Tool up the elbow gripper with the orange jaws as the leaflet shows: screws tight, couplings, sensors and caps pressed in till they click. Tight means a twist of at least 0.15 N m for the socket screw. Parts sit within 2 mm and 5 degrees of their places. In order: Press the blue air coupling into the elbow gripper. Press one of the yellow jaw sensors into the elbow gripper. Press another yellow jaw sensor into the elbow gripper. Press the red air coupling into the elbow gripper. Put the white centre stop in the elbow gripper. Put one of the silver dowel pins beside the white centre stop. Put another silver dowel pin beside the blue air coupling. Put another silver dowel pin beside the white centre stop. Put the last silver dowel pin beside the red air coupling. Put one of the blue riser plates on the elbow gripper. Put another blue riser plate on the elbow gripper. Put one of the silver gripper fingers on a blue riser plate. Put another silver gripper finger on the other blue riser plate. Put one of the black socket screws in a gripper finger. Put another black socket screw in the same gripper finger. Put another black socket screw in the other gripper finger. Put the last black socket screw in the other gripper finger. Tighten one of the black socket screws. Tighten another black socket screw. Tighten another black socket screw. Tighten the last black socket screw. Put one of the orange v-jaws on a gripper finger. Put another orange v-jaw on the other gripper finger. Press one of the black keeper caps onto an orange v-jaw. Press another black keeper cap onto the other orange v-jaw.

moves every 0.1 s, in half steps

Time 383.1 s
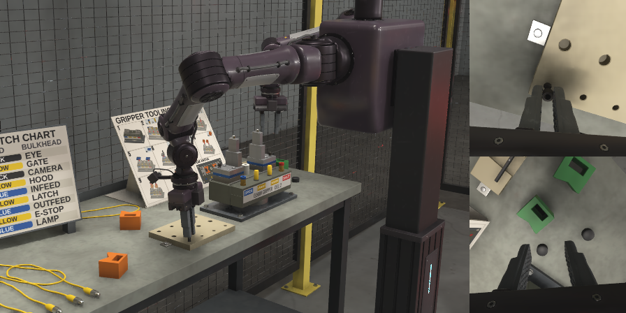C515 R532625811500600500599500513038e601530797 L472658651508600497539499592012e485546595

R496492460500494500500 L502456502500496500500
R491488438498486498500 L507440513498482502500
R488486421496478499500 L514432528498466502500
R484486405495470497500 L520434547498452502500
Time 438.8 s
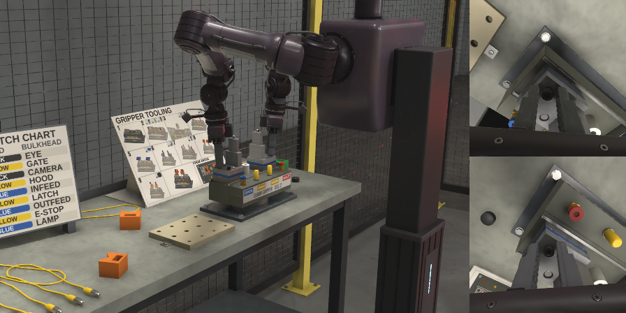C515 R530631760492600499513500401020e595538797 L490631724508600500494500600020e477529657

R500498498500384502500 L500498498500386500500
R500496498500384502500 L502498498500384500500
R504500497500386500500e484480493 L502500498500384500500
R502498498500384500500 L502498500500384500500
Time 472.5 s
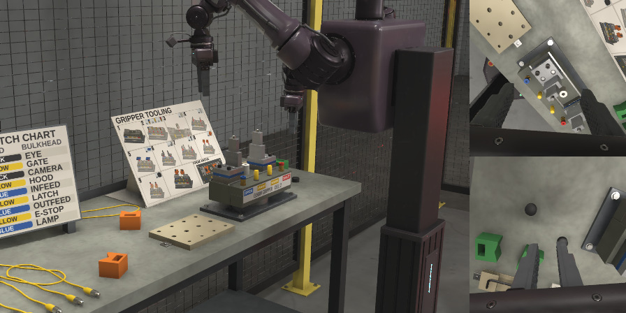C515 R551621795498600500476499403020e621528798 L476575722506600498478503598076e492494650

R515528523 L408474482498464500500
R506524509 L401502476498462502500
R502512502 L400514464497460505500
R502502498 L405516448497458505500
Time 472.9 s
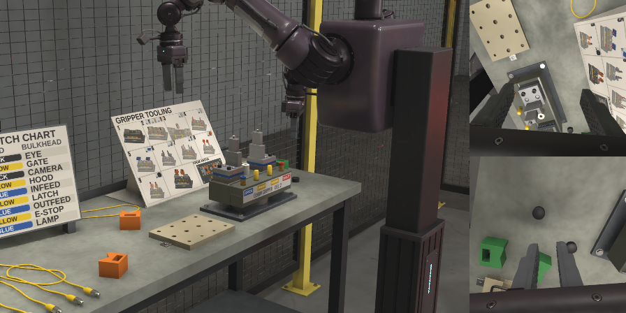C515 R552626798499600500476500403020e622530799 L457574718505600498454504589076e491496652

L419518433498458502500
L429518423500458502500
L440526417499458504500
L448538417499460504500e479522459
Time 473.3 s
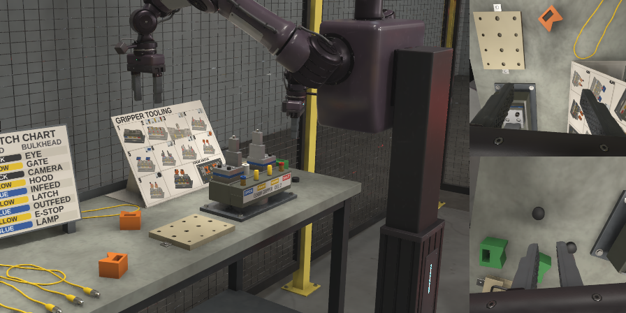C515 R553626797499600500476500403020e623530799 L440579702504600499428504569076e485501644

L458560427498460502500e478530462
L470578443498460502500e470550465
L477594458498460502500e470560472
L483602467498460502500e476556481
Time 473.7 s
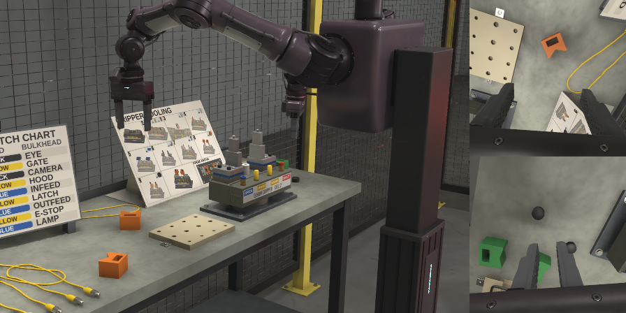C515 R552625797499600500476500403020e623530799 L432599688503600499408503540076e480510635

L489604476501462504500
L492606481501464504500e476570493
L495610485500468502500e477578499
L495610487500470502500e482576504
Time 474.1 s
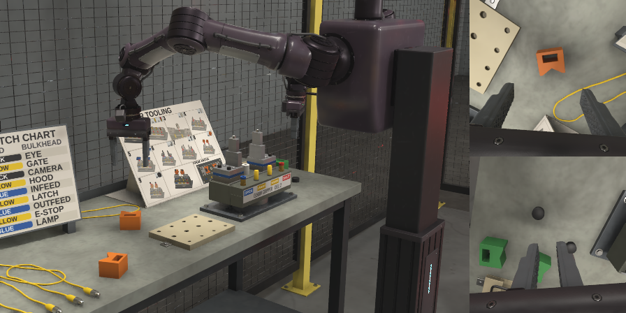C515 R553625797499600500476500403020e623530799 L429624685501600499401502514076e475525632

L498606490500472502500e487574507
L499600494500476502500e490574512
L502586498500480502500
L504570497500486502500
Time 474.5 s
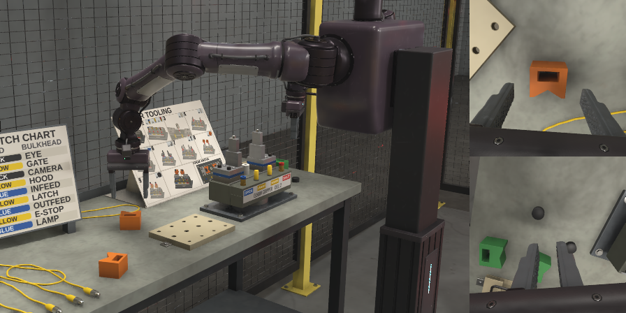C515 R552625797499600500476500403020e623530799 L429645684501600499400501496076e473540633

L502550500502492502500
L502532500
L502516498
hold
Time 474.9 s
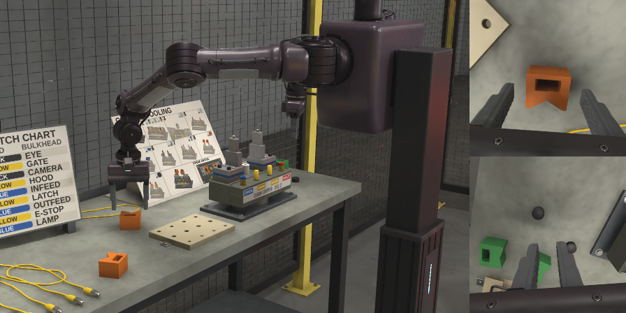C515 R553625797499600500476500403020e623530799 L429652684500600500400500494076e473545635

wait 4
L504496499
hold
hold
hold
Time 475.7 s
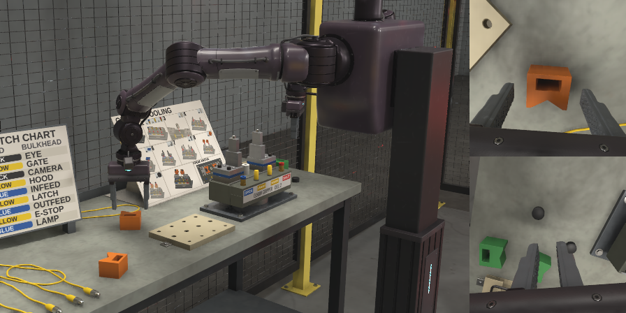C515 R553625797499600500476500403020e623530799 L429651684500600500400500494076e473545635

L502514498500498500500
L501530496
L501538496
L502538498500498502500
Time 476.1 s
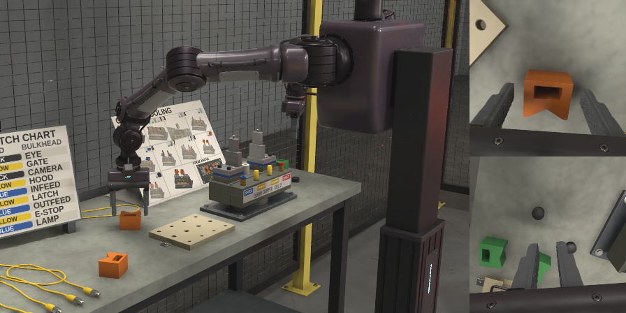C515 R553625797499600500476500403020e623530799 L429656683501600500400501493076e473548636

L504532497
L504524497
L502510498
hold
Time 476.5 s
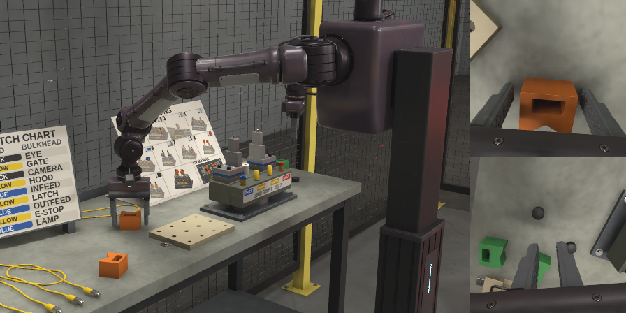C515 R553625797499600500476500403020e623530799 L429663683500600500400500492076e473551638

L502498500
L502498500500500500460
L502498500500500500460
L502498498500500500460
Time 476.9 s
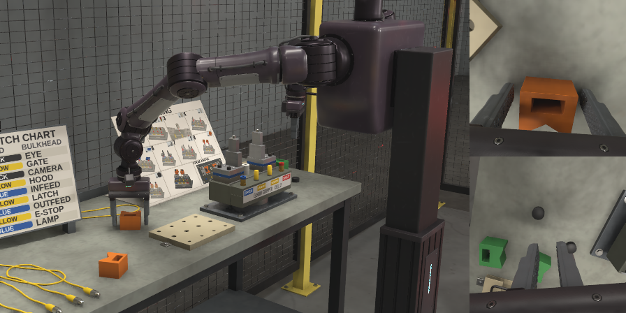C515 R553625797499600500476500403020e623530799 L429663683500600500400500492074e473551638

hold
L502498498500500500460
L502498498500500500460
L504498499500500500490
